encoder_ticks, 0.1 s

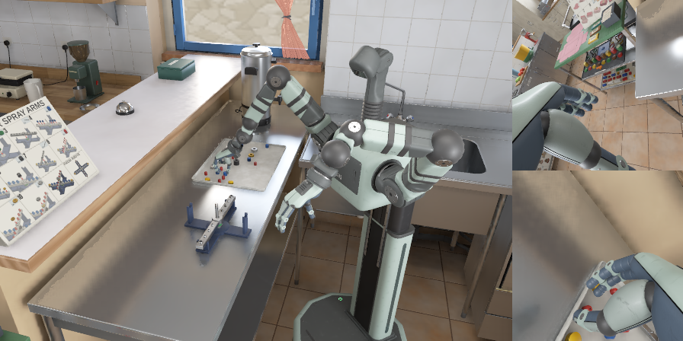R joints 149 18 -36 122 -2 14 6, 406 -484 99, 0 0 -100, 72 -69 0, 27, tips 12 20 105, 20 59 105, 5 59 106, -9 34 56. L joints 167 39 38 103 60 -24 -34, 494 267 354, 0 0 -100, -100 0 0, 81, tips 13 10 103, 18 -89 104, 3 -89 105, -11 -90 102. Torso joints 730. Base. Camera 975 1039 1005, -38 -79 -49, -90 43 0
3744,2255,1634,3439,2026,2210,2114,27,12,20,105,20,59,105,5,59,106,-9,34,56,3945,2489,2481,3216,2727,1774,1666,81,13,10,103,18,-89,104,3,-89,105,-11,-90,102,730,0,0,2048

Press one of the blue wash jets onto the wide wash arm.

3763,2329,1550,3394,1975,2191,2020,27,12,19,105,20,59,106,5,59,106,-9,33,55,3944,2488,2481,3215,2727,1774,1666,81,13,10,103,18,-89,104,3,-89,105,-11,-90,102,730,0,0,2048
